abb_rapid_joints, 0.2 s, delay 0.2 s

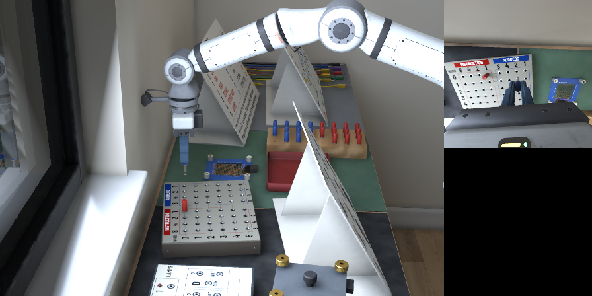R joints 14 64 50 0 66 -16, 768 -178 139, 0 0 -100, 3 -100 0, 12. Torso joints 512. Base. Camera 703 1344 880, -1 -90 -43, -100 2 0
MoveAbsJ [14.1,64.2,50.1,-0.2,65.6,-15.7], vmax, fine, tool0;
g_MoveTo 11.7;
Set_torso [511.8];
Set_base [0.0,0.0,0.0];

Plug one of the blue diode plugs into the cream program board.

MoveAbsJ [13.8,64.7,49.6,0.0,65.4,-15.5], vmax, fine, tool0;
g_MoveTo 0.0;
